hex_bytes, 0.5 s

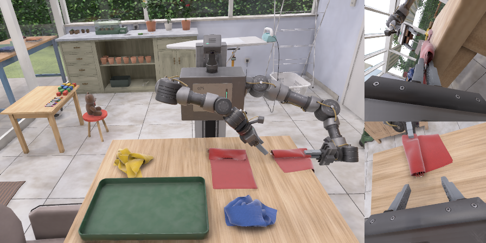R 341 682 986, 67 74 -1, -2 0 -100, 72. L 562 748 1010, -100 -6 -1, -6 98 16, 9. Base. Camera 756, -2 48 88, 100 4 0

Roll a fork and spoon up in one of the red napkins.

80080080080080080057B7E97C67FA8197E438FEF5800800800
